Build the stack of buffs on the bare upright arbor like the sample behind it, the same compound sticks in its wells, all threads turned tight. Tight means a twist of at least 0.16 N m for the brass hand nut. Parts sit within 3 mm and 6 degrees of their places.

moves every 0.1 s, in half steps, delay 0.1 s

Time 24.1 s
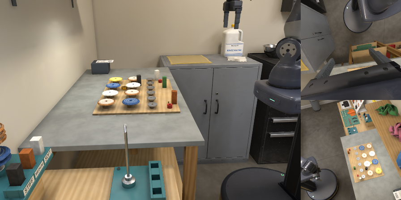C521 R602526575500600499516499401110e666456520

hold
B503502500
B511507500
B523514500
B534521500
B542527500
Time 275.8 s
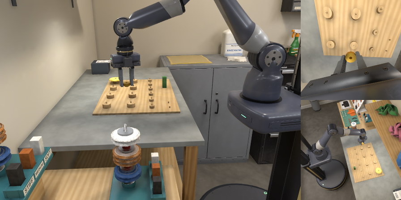C521 R473575483500600500592500538031e550480486

R512490437500462500500
R512490437500462500500
R512490437500462500500
R512490437500464500500
R512490437500464500500
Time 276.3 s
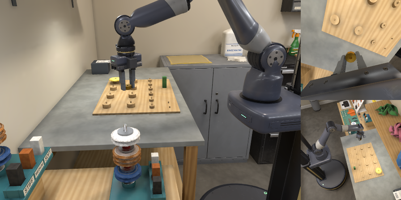C521 R476573464500600500571500570031e553478476

R512490440500464500500
R511490438499462501500
R512490437499462501500
R512490437500462500500
R512488437500462500500
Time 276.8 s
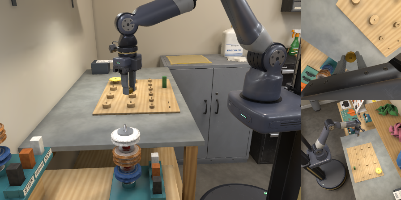C521 R479571447500600500542500591031e555478469

R512490440499464499500
R512490440499464499500
R511490438500462500500
R512488437500462500500
R512490437499464501500
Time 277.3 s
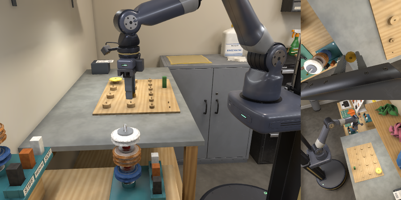C521 R482568429500600500508500600031e556479461

R512490440499464501500
R512490440500462500500
R512490437500462500500
R511490435500464500500
R513492431500466500500
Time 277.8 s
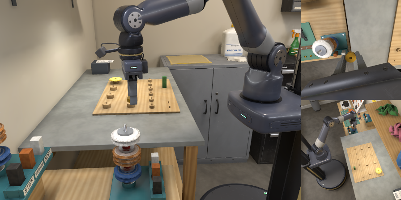C521 R485566412500600500474500597031e556483453

R514492424499468499500
R514496421499478499500
R514500427499490501500
R511508447
R507512469
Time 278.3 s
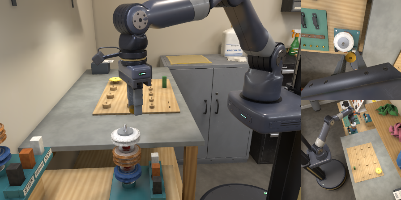C521 R489566393500600500458500591031e555489443

R503508489
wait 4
R501498504
hold
R503498506
hold
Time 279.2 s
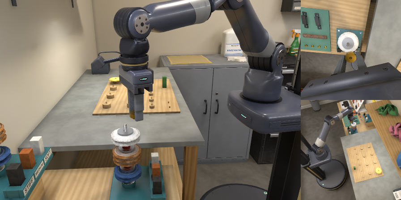C521 R489568391500600500458500591031e555490442

hold
hold
R486496494
R472496488
R468500486
R475502491500500500500
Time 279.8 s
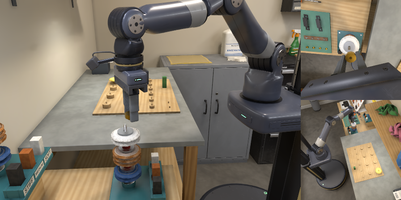C521 R484568389500600500458500591031e551496440

R487508495
R497514500
R501518501
R503516503
R501510501
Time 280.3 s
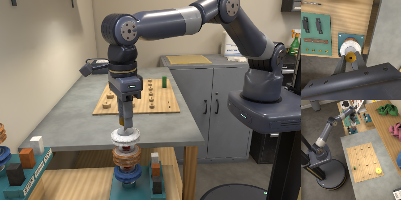C521 R482572388500600500458500591031e550500439

R503502503
hold
hold
R503502503
R503508503
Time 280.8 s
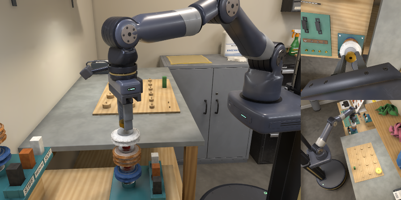C521 R482573388500600500458500591031e549500439

R503512503
R503508503500508500500
R503506503500546500500
R504506502500588500500
R504506502500608500500
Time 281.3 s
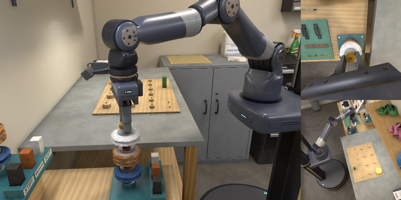C521 R482574388499600500490500599031e549500438

R503506503499612499500
R503506503499612499500
R503506503500612500500
R503506503500614500500
R503506503500616500500
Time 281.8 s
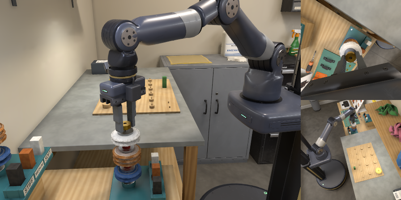C521 R482574387500600500580500560031e549501438

R503506503500614500500
R503504503497614500500
R503504503499614501500
R503504503500612500500
R503504503500614500500
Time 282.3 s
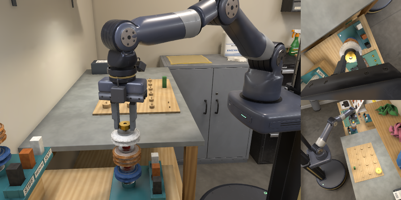C521 R482574387500600500592500461031e549501438

R503504503500614500500
R503504503499612499500
R504504504497614500500
R504504504499614501500
R503504503500614500500
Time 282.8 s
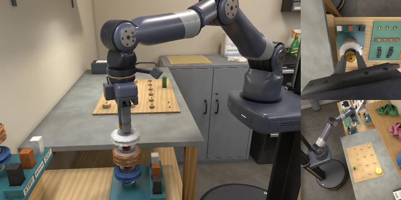C521 R482574388499600500513500401031e549501438

R504504504499614499500
R504504504497612500500
R503504503500614500500
R504504502500612500500
R506504503499614501500
